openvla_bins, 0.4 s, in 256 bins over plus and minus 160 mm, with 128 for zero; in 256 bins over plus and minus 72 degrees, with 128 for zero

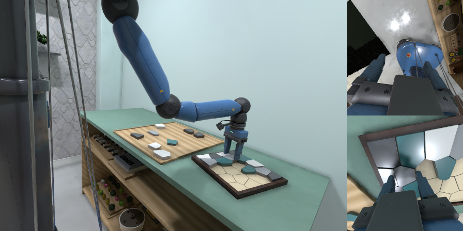R 265 176 817, -11 97 22, 46 25 -85, 53. L -675 45 880, -11 97 23, 99 9 8, 94. Base. Camera 1133, 11 -97 -23

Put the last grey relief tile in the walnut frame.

86 110 156 126 146 132 169 128 128 128 128 128 128 255 128 128 128
